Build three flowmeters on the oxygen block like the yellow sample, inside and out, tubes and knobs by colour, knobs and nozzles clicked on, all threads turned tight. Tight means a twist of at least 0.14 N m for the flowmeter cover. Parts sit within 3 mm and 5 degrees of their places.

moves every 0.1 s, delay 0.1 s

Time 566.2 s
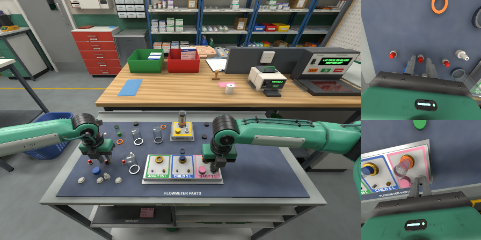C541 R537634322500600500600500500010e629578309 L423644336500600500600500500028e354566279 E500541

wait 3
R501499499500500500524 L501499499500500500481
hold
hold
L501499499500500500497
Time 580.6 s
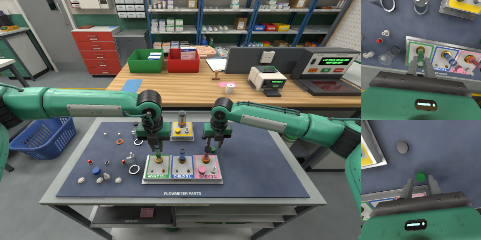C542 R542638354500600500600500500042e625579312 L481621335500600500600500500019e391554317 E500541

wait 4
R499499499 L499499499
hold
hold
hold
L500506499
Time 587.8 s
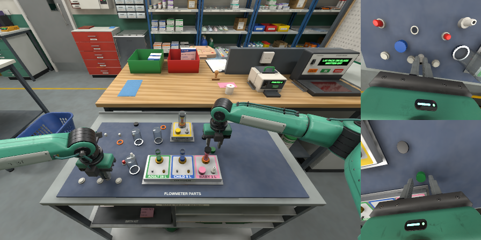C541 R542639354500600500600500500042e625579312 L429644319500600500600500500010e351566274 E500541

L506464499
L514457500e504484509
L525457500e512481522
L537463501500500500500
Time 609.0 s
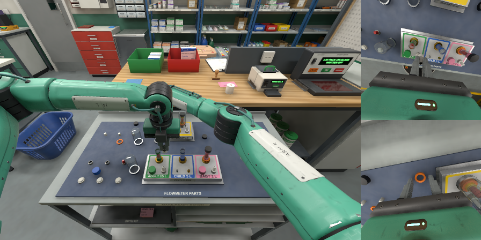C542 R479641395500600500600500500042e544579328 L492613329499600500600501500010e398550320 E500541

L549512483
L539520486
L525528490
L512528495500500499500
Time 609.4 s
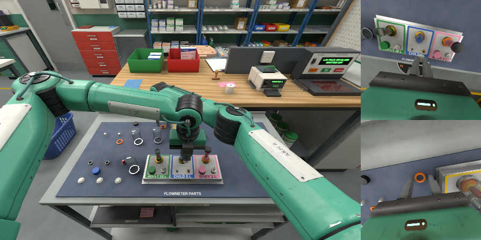C542 R479641395500600500600500500042e544579328 L510620323499600500600501500010e418552328 E500541

L504521498
L501511499
L500504499
hold
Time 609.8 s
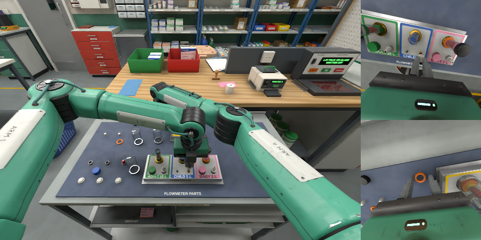C542 R479641395500600500600500500042e544579328 L512628322500600500600500500010e421558329 E500541

hold
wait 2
R500502499500500500504 L500503499
R499505500 L500507500
R499506499 L500511500
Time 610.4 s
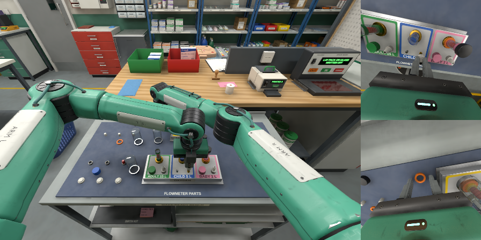C542 R479642395500600500600500500046e543579328 L512629323499600500600501500010e421559329 E500541

R500505499 L501512500
L501512499e501505500
Re496500499 L501511499
L501509499
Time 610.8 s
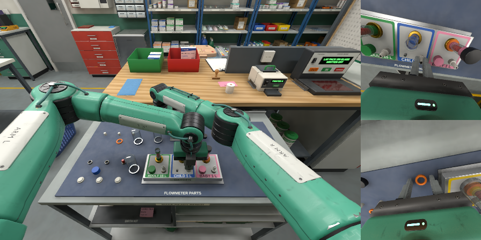C542 R479642395500600500600500500046e542579327 L512632323500600500600500500010e422559330 E500541

R501499499 L500511499
L500515499
L500518499
L501518499
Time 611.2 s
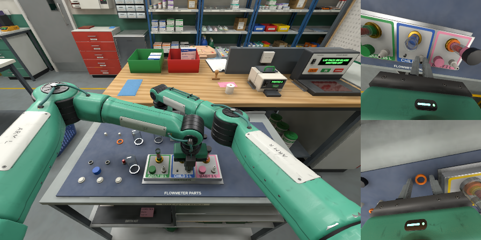C541 R479644396500600500600500500046e542580328 L512635323500600501600500500010e422561330 E500541

hold
L501511500
L500506500
L500503500
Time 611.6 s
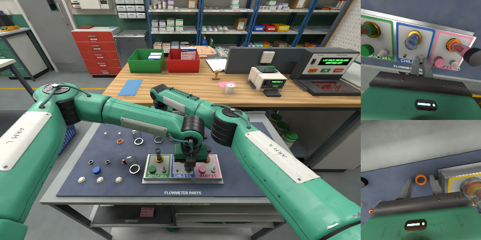C541 R479644396500600500600500500046e542580328 L512635323499600500600501500010e423561330 E500541

L501500500
L501499500
R501498498
hold
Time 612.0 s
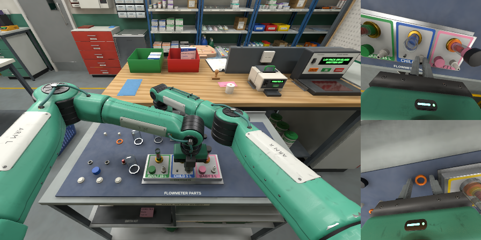C542 R479644396500600500600500500046e542580327 L512635323499600500600501500010e422561330 E500541

hold
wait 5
R501499498 L501498500
L501497500
hold
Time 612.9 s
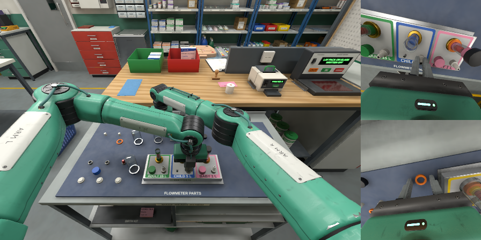C542 R479644395500600500600500500046e542580327 L512635323499600500600501500010e422561330 E500541

R500499498
hold
hold
L501499499500500500500
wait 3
R501499498500500500474 L500499499500500500532
hold
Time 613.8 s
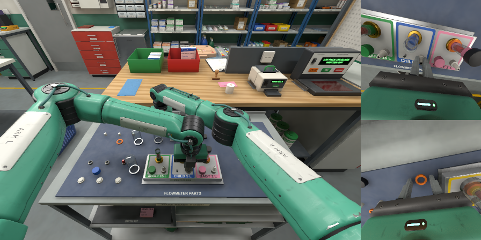C542 R478644395500600500600500500046e542580327 L512635323499600500600501500010e422561330 E500541

hold
hold
R501498499 L501499499
R501493499 L501493499
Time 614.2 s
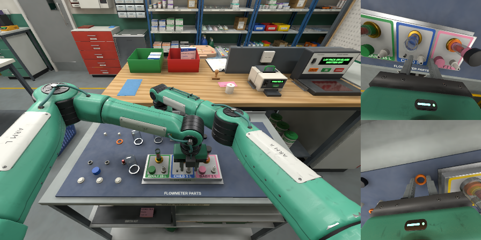C542 R478644395500600500600500500030e542580327 L511635323499600500600501500042e422561330 E500541

R501486499 L500485500
R502473496 L494476500
R504462491 L486470499
R508456483 L472473499501500500500
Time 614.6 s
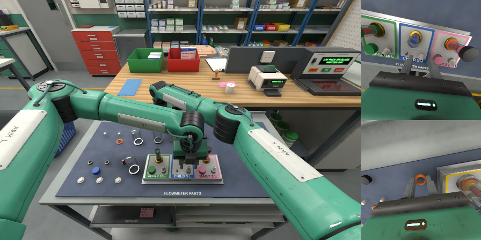C542 R479638395500600500600500500030e544577328 L511629323499600500600501500042e420558329 E500541

R512457474500500500500e538480507 L458480500
R516464466 L449488501
R518471460 L446493501e446495476
R520478456 L447497501
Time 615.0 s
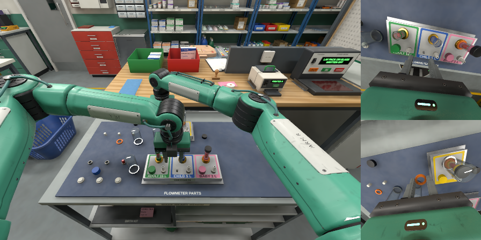C542 R483621385500600501600500500030e561569331 L494620323500600500600500500042e403553323 E500541

R521482454 L447498501
R522485453 L447498502
R522486453500500500500e535495496 L447498502
R521486452 L447499501
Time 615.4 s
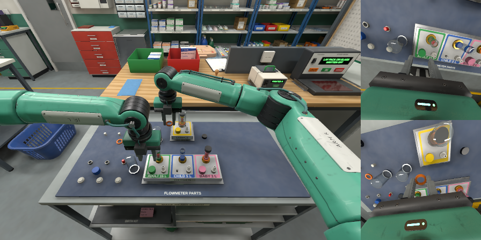C542 R492613365500600500600500500030e579567331 L471619324500600500600500500042e380553310 E500541

R521485452 L447500501500500501500e460503459
R520486455 L447502501e464504458
R519489458 L447504501e467505456
R516499467 L447507501500500501500
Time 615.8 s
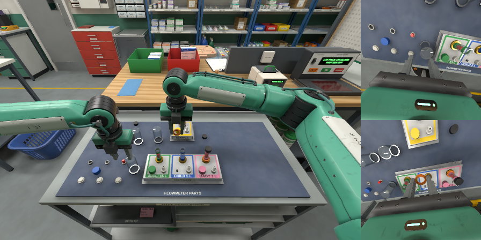C541 R501608346500600501600500500030e592564329 L448620325501600500600499500042e362555291 E500541

R511509477 L448510501
R505514488 L451516501
R502513495 L456523501
R502508498 L467528501500500501500
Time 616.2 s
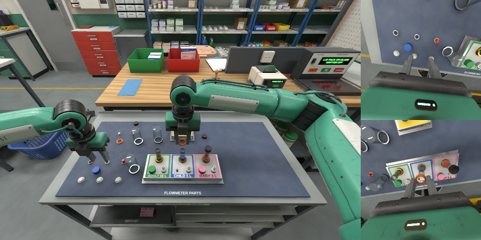C541 R506610336500600500600500500030e598566327 L426625325501600500600499500042e350559272 E500541

R502503499 L480531500
L492525500
L498516500e501502502
L501507499e501500504
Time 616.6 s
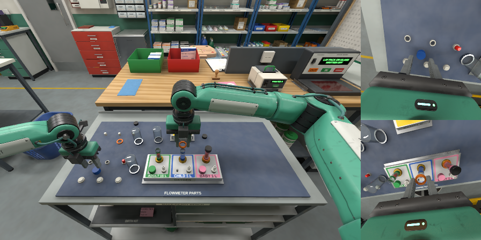C541 R506613335500600500600500500030e599568327 L416637326500600500600500500042e348564265 E500541

Le501500503
hold
L501499499
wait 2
R501505498 L502505499
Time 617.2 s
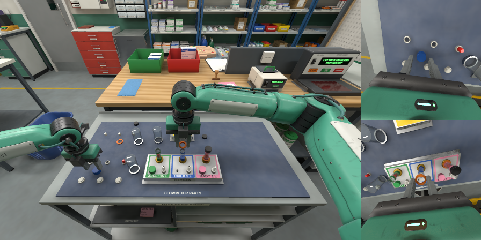C541 R506613335500600500600500500030e599568327 L415640326500600500600500500042e348564266 E500541

R502512498 L503511499
R503515498 L503514499
R502515499 L502511499
R501519499 L501506499
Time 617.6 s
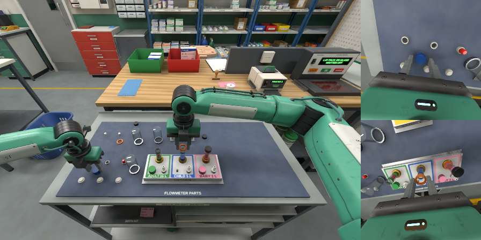C541 R507617335500600500600500500030e599570327 L416644326500600500600500500042e348565267 E500541

R501526498
R501531498
R501531499
R501524499
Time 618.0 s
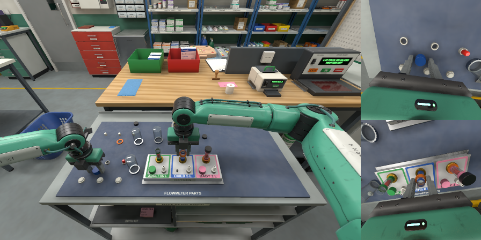C541 R507628335500600500600500500030e599576326 L416646325500600500600500500042e349566267 E500541

R501514499 L501499499
R501505499
hold
hold
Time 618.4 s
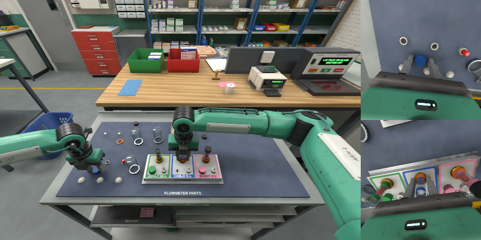C541 R507635335500600500600500500030e599580325 L416646326500600500600500500042e348566267 E500541

R501499499
hold
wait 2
R501499499500500500528 L501499499500500500474
hold
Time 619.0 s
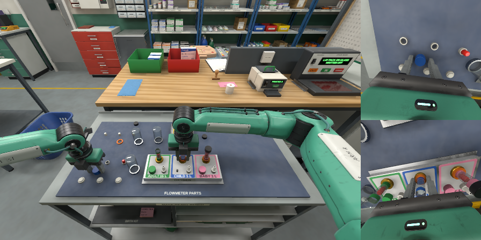C541 R507635335500600500600500500030e599580325 L416646325500600500600500500040e349566267 E500541

hold
hold
L500498499
R501495499 L501493499
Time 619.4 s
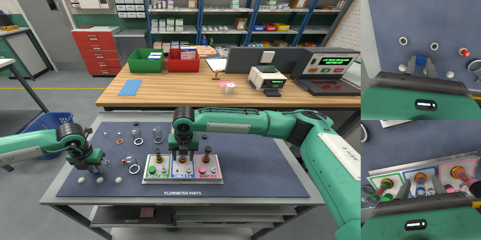C541 R507635335500600500600500500058e599580325 L416646325500600500600500500027e349566267 E500541

R501489499 L501485499
R501477499 L505471499
R500465499 L510459498
R500462499 L521455498
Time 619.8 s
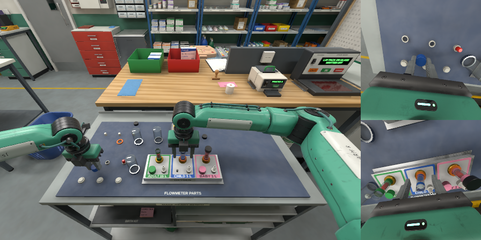C541 R507628335500600500600500500058e600578326 L417637325500600500600500500027e348564266 E500541

R501467501 L532459498
R505476510 L543468497e516486535
R509484521 L550477497e523484543
R513492533 L555486497
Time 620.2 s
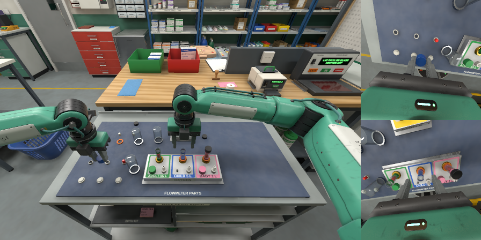C541 R508615338500600500600500500058e599571327 L432622325500600500600500500027e352559275 E500541

R516496542e504493499 L556492497
R518498546 L556496497
R518500546 L556497497
R516505540 L557497497
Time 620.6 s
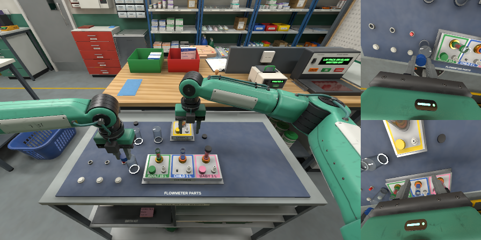C542 R514613356500600499600500500058e601568326 L455618324499600500600501500027e365554296 E500541

R512509532 L557496497501500499500e546495541
R508511520 L556496497e548494537
R504510508 L556497496500500499500e551497534
R502506501 L555500496e551500530
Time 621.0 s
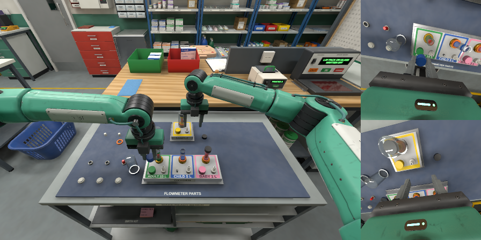C542 R518618369500600499600500500058e600570326 L479618323499600500600501500027e385553313 E500541

L552504497e549502525
R500499499 L539515497
L525525498
L511524499
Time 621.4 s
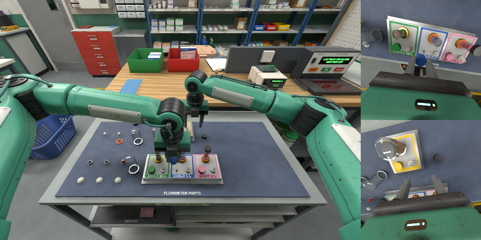C542 R518618369500600500600500500058e600570326 L498622323499600500600501500027e406553324 E500541

L503517499
L500508499
hold
hold
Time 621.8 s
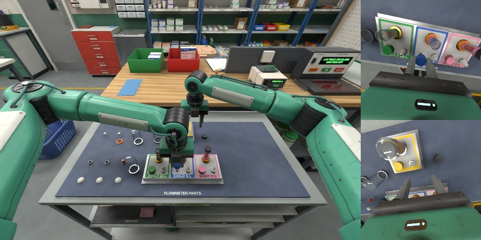C542 R518618369500600500600500500058e600570326 L500628323499600500600501500027e410558326 E500541

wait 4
R499499499 L499499499
R499499500
hold
hold
hold
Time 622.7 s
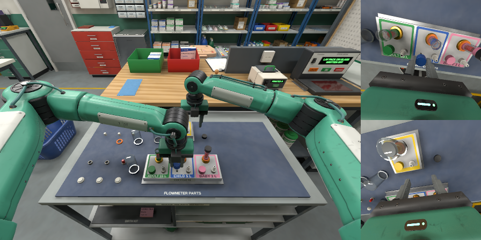C542 R518618369500600500600500500058e600570326 L500628323499600500600501500027e409558326 E500541

L500504499
L500509499
L500512499500500499500
L500513499
L499512499
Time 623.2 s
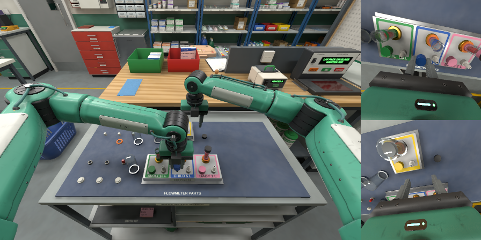C542 R518618369500600500600500500058e600570326 L500632323500600500600500500027e409560326 E500541

L500511499
L500510499
L500511499
L500510500
